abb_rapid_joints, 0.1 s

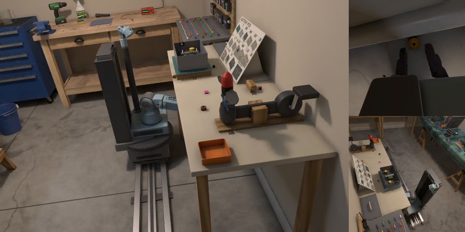R joints 16 94 12 53 -28 5 4, 757 -112 39, 50 1 -87, 1 -100 0, 33. Torso joints 8. Base. Camera 226 -1924 1539, 1 85 -52, 99 -7 -11
MoveAbsJ [16.2,94.1,12.3,53.4,-27.5,5.2,3.6], vmax, fine, tool0;
g_MoveTo 33.0;
Set_torso [8.4];
Set_base [0.0,0.0,0.0];

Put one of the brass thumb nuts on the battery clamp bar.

MoveAbsJ [16.3,96.0,13.5,50.3,-28.3,7.0,2.3], vmax, fine, tool0;
